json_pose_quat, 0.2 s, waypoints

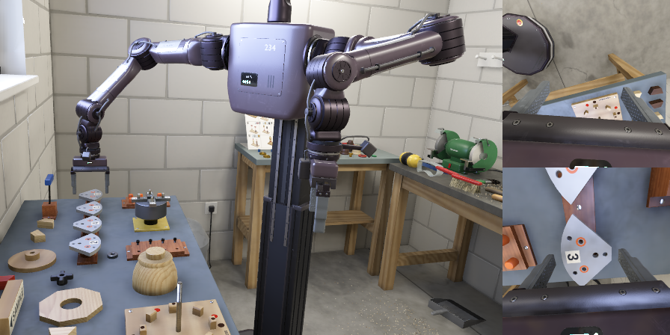R 327 -564 58, 0 0 -100, 81 -59 0, 96. L 439 379 253, 0 0 -100, 84 54 1, 110. Base. Camera 1192 745 552, -79 -56 -25, -59 80 7
{"right": {"position": [0.327, -0.564, 0.058], "rotation": [0.001, 0.890, 0.455, -0.001], "gripper": 0.096}, "left": {"position": [0.439, 0.379, 0.253], "rotation": [0.001, 0.479, 0.878, 0.003], "gripper": 0.110}, "base": [0.000, 0.000, 0.000]}

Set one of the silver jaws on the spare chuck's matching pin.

{"right": {"position": [0.327, -0.565, 0.049], "rotation": [0.001, 0.890, 0.456, -0.001]}, "left": {"rotation": [0.001, 0.479, 0.878, 0.002]}}
